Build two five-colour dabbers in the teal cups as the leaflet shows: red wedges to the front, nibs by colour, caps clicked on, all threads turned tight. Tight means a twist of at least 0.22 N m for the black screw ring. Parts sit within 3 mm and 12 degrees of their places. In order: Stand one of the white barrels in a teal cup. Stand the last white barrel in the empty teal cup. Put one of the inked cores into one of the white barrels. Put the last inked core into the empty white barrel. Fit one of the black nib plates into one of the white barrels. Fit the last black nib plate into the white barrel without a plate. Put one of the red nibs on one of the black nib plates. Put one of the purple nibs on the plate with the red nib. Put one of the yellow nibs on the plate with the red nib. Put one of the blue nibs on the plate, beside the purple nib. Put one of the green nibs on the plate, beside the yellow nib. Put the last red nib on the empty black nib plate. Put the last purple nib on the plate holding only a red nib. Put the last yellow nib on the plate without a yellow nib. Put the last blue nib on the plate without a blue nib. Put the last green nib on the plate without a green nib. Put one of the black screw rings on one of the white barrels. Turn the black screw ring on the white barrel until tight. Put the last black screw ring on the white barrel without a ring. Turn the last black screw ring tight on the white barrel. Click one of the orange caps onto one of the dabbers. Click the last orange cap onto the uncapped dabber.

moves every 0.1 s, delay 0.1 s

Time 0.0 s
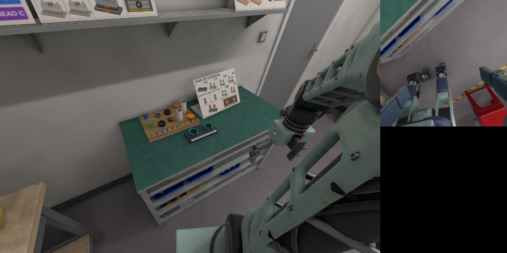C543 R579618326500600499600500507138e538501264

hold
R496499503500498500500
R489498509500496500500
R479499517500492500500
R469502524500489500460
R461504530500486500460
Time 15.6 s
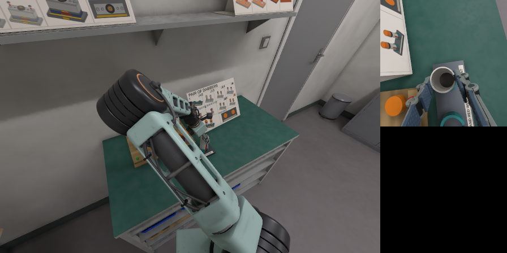C543 R523655387535590525557501418046e477537304

R500506500
R500506500
R500505500
hold
hold
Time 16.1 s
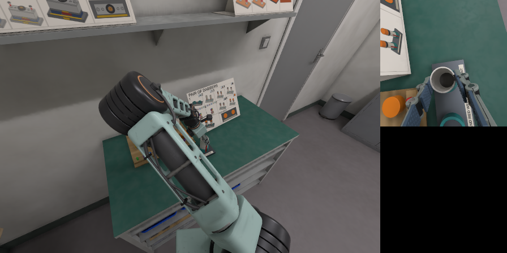C543 R523658387535590525557501418046e477539306

R500501500
R500500500500500500515
hold
hold
hold
R500498500
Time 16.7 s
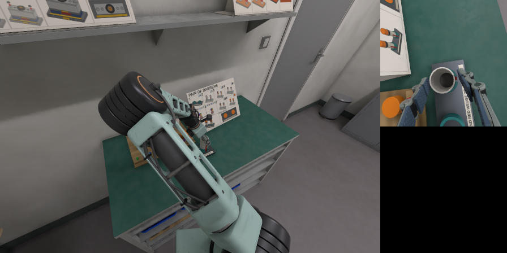C543 R523658387535590525557501418061e476539305

R500490500
R500482500
R499478500e501491490
R498479503500499500500e501492491
R490483511500495501500e503495496
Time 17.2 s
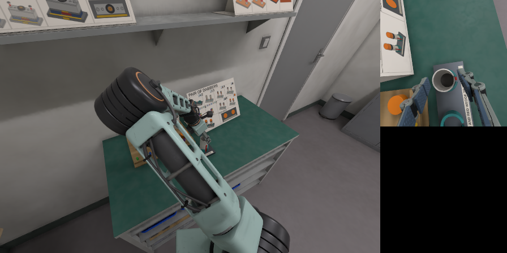C543 R523651387535590525557501418061e477535302

R482488521499491501504e504498503
R472492531499487501500
R465494539499484501500
R461497543498481501500
R460499545498480501500
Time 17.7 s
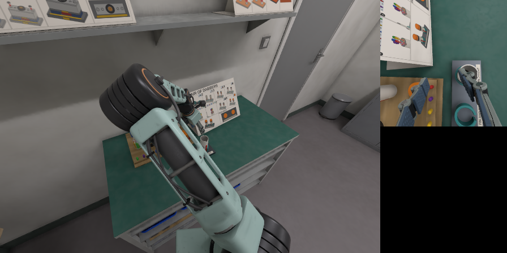C543 R512645400528591530571501430065e479535305

R460500546499480502500
R460501545499481502500
R460502545499481502500
R463504542499482502500
R469505535499484501500
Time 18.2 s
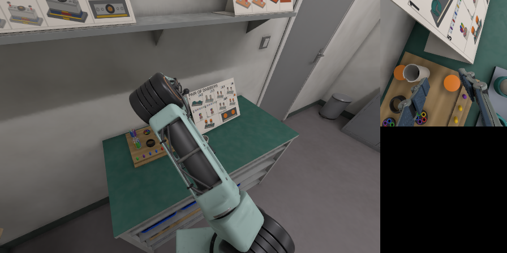C543 R490645425516593533591499459065e484546320

R474505529500487501500
R481506521500491501500
R488506514500494501500
R494504507
R498501502501499501500
